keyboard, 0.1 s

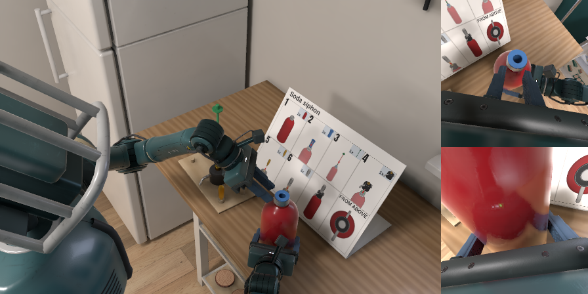R 146 1010 756, 26 32 91, 96 0 -27, 91. L 109 829 756, 68 72 -13, -18 0 -98, 30. Base. Camera 1075, 0 67 74, 100 0 0

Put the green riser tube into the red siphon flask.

R> x11 L> a11 r15 w11 q2 z9
